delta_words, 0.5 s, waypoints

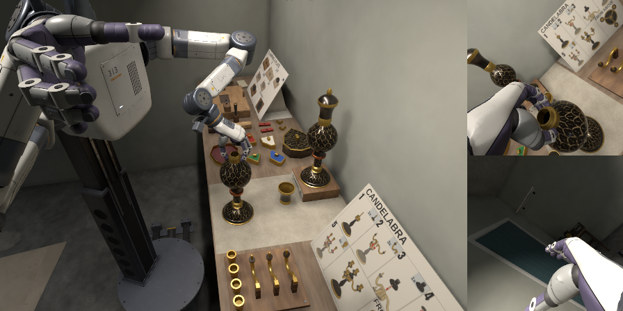R -104 82 259, 96 -2 -29, -29 0 -96, 96, tips 15 -12 123, 21 106 124, 4 106 125, -13 107 122, -28 104 102. L -26 603 765, 0 100 0, -100 0 10, 37, tips 15 -21 124, 24 -74 125, 6 -73 125, -10 -40 65, -21 -39 59. Base. Camera 884, -3 62 79, 100 5 0

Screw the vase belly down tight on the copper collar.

R right 0 L left 1 down 1 away 1 cw 55 close 16t500486497i499508499m500509498r500500494l501499495 B500500500
